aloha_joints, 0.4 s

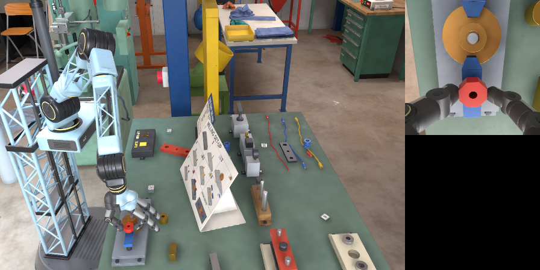R joints 25 41 -32 101 34 45 -84, 523 -502 97, 6 1 -100, 99 15 6, 33, tips 0 -29 175, 30 110 168, 0 27 178, -30 110 168. Torso joints 558. Base. Camera 961 -1431 1103, -13 84 -53, 99 14 -2
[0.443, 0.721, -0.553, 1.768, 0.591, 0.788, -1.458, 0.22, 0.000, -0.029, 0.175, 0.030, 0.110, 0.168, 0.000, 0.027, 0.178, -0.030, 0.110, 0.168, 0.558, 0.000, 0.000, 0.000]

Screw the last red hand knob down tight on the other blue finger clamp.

[0.290, 0.778, -0.751, 1.791, 0.749, 0.805, -0.777, 0.12, 0.000, -0.019, 0.172, 0.030, 0.097, 0.175, 0.000, 0.012, 0.173, -0.030, 0.097, 0.175, 0.558, 0.000, 0.000, 0.000]
